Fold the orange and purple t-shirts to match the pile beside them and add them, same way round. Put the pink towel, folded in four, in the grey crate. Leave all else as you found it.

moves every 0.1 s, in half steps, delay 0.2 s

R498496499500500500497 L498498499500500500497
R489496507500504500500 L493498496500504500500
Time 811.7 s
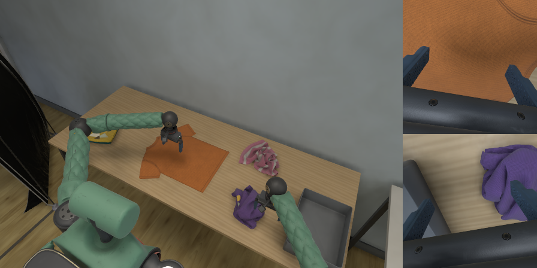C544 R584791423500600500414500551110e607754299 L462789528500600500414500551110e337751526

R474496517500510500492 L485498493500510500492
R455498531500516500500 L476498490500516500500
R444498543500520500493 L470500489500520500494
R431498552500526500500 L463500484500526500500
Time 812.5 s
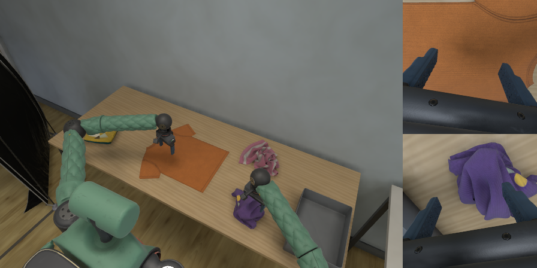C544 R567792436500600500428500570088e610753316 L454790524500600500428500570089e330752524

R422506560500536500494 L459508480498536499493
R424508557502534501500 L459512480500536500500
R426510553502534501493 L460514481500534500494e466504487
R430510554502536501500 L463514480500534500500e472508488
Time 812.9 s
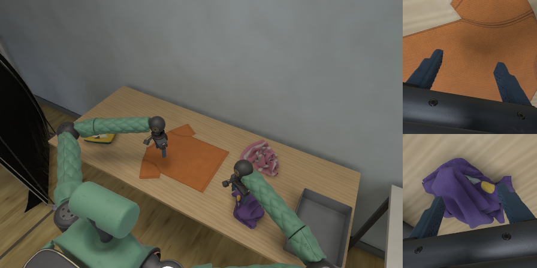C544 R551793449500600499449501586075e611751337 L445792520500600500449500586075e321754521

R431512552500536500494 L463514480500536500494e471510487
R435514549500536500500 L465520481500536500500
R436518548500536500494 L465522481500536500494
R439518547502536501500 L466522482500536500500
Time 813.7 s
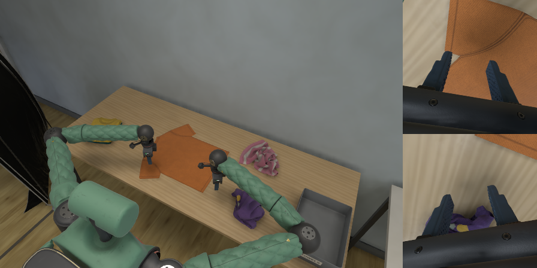C544 R523801471500600500499500600050e605751373 L430801513500600500499500600051e306758514

R453526535500534500495 L474530482500536500495
R457538532503534499500 L474540482500534500500e481512486
R461556530503534499497 L475554483500534500497e481516486
R467566524502532501500 L481560486500532500500e487516490
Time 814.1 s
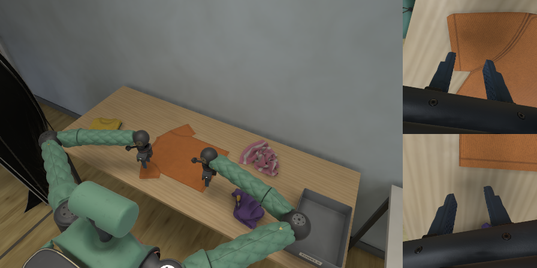C544 R513807479500600499524501597040e600753386 L424808509500600500524500597041e299761510

R478566517500524500500 L486562489500524500500
R484556511500518500500 L489550491502518501500
R489540507502514501500 L492536493502514501500
R492526502502510501500 L495522492500510500500
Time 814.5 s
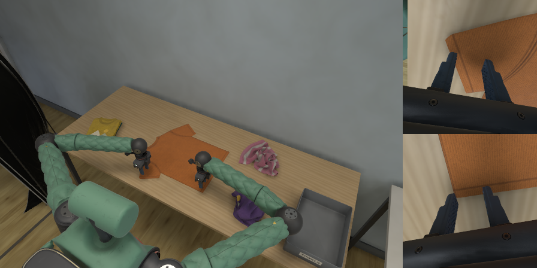C544 R507820484500600499544500590037e596759395 L420821507500600500544500590038e295764507

L499508495
hold
hold
hold
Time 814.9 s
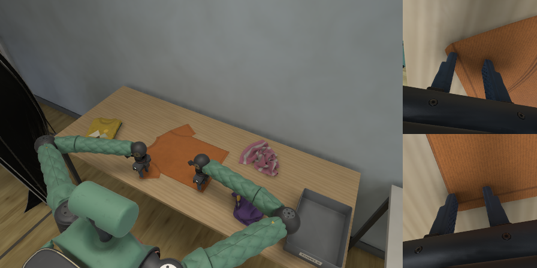C544 R505825485500600500549500587037e595763397 L419826506500600500549500587038e294766506

hold
hold
R500496496 L500494496
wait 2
R501496498
hold
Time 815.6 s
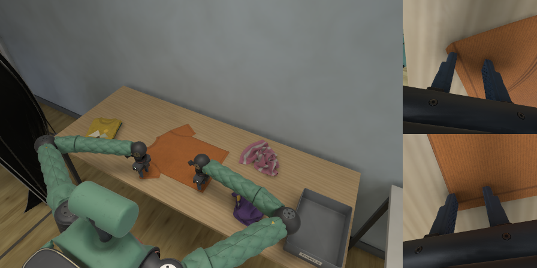C544 R505825485500600500549500587037e596763397 L419825506500600500549500587038e294766506

hold
R499500497 L501498498
R499502497 L501500498
R499504497 L502502497
R501504498 L500504496
R501504498 L499504497
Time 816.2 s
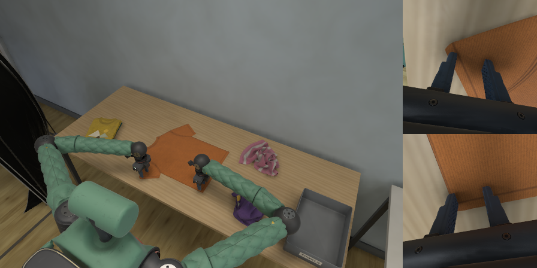C544 R505826485500600500549500587037e595763397 L419826506500600500549500587038e294766506

R501504498 L501502498
R499502497 L501502498
R500502496 L501502498
R501502498 L499502497
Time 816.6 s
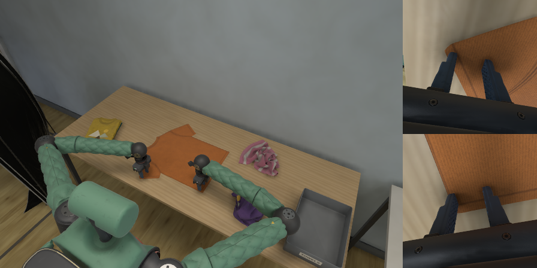C544 R505827485500600500549500587037e595764397 L420827506500600500549500587038e294766506

R501504498500500500497 L501502498500500500497
R501504498500500500496 L501504498500500500496
R501504498500500500509 L501504498500500500508
R501506498
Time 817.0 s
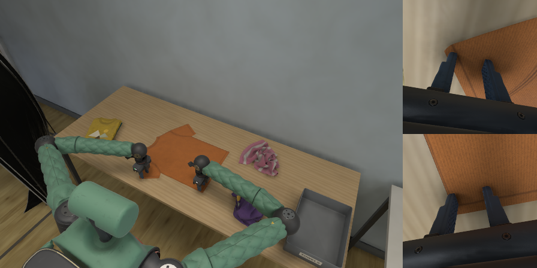C544 R505828485500600500549500587034e595764397 L420828506500600500549500587036e294767506

R501504498500500500497 L499502497500500500496
hold
hold
hold
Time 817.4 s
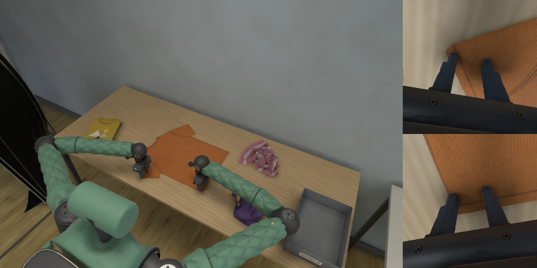C544 R505828485500600500549500587031e595764397 L419828506500600500549500587035e294767506

R500502496500500500496 L501502498502500501495
hold
R499504497500500500495 L499502497500500500495
hold
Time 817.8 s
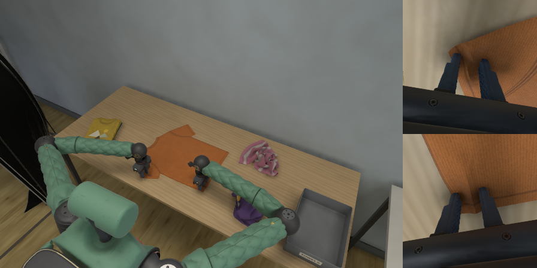C544 R505828485500600500549499587027e595764397 L420828506500600500549500587027e294767506

R500502496499500502495 L501502498500500500495
hold
R501502498500500500495 L501502498500500500495
R501504498
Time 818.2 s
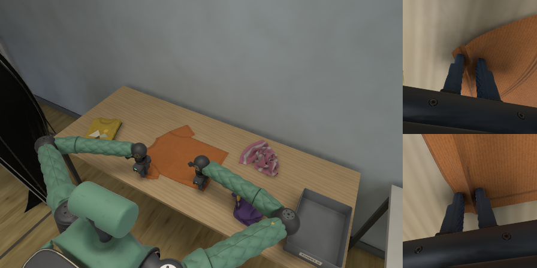C544 R505828485500600500549500587018e595764397 L420828506500600500549500587018e294767506

R499504497498500499496 L499500497502500501495
L499502497
R502502497500500500497 L499502497500500500497
hold
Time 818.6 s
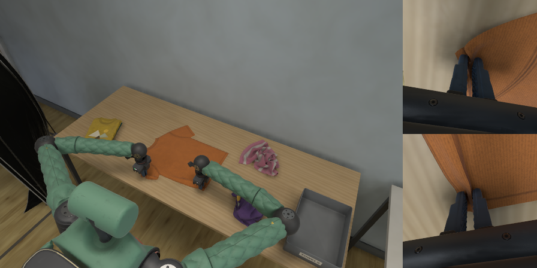C544 R505828485500600500549500587010e595764397 L419828506500600500549500587009e294767506

hold
R499504497
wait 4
R501502498
hold
hold
R500504496
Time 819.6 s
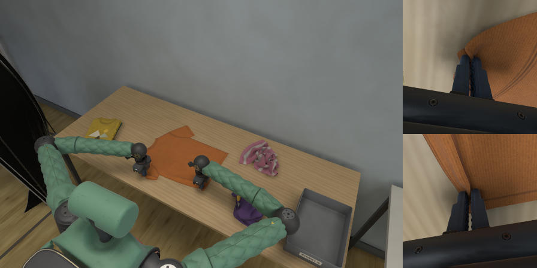C544 R505828485500600500549500587006e595764397 L419828506501600500549500587004e293767506

hold
hold
R501502498
hold
R499504497
R499504497500500500495
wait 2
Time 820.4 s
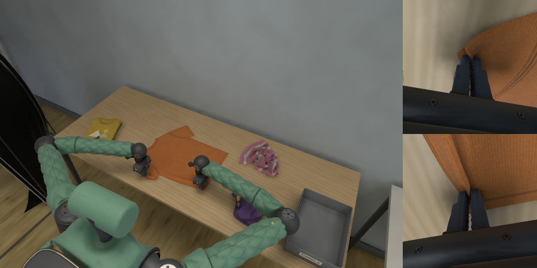C544 R505828485500600500549500587006e595764397 L419828506501600500549500587004e293767506

R502502497
hold
hold
R499504497
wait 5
R500502496
hold
hold
R501504498
hold
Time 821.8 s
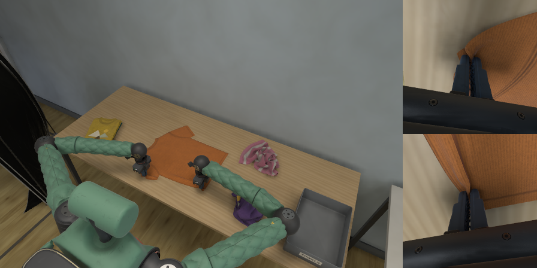C544 R505828485501600500548500587004e595764397 L419828506501600500549500587004e293767506

hold
hold
L501504498
hold
L499502497
hold
R499502497
hold
hold
hold
R502504497
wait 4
